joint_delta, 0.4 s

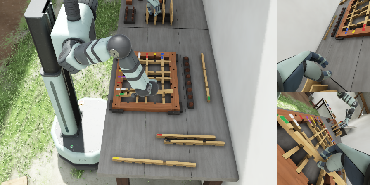R joints 132 18 -13 111 -46 -24 -98, 432 -176 64, 12 13 -98, -2 99 13, 7, tips 13 30 104, 20 49 105, 6 50 105, -8 36 47. L joints 155 89 42 110 68 -9 -91, 437 397 151, 0 0 -100, -90 43 0, 17, tips 12 -25 104, 20 -54 105, 6 -54 105, -8 -34 56. Torso joints 636. Base. Camera 397 -1126 1160, -2 65 -76, 100 4 1

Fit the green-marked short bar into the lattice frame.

R490497502479492468488493t501515495i498492497m499492496r500500500 L500500500500500500500501t500500500i500501501m500500500r500500500 B500500500
